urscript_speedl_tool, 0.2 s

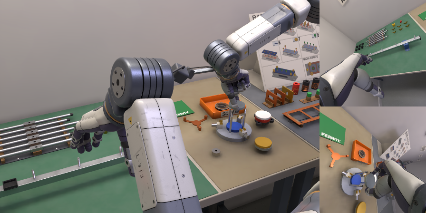R 232 555 974, 35 93 -7, 19 0 98, 30, tips 15 15 125, 15 76 125, 6 45 66, -10 42 59, -22 40 54. L -91 424 545, 0 100 0, 72 0 -70, 96, tips 15 12 123, 21 -106 124, 4 -106 125, -13 -107 122, -28 -104 102. Base. Camera 665, 0 50 86, 100 1 0

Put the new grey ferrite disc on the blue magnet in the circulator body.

speedl(in_tool([0.008, 0.008, 0.014, -0.01, -0.02, -0.02]), a=5) # right
rq_move(216) # right
set_thumb([0.000, 0.000, 0.000]) # right
set_index([0.000, 0.000, 0.000]) # right
set_middle([0.000, 0.000, 0.000]) # right
set_ring([0.000, 0.000, 0.000]) # right
set_little([0.000, 0.000, 0.000]) # right
speedl(in_tool([0.000, 0.000, 0.000, 0.00, 0.00, 0.00]), a=5) # left
rq_move(0) # left
set_thumb([0.000, 0.000, 0.000]) # left
set_index([0.000, 0.000, 0.000]) # left
set_middle([0.000, 0.000, 0.000]) # left
set_ring([0.000, 0.000, 0.000]) # left
set_little([0.000, 0.000, 0.000]) # left
set_base([0.000, 0.000, 0.00])
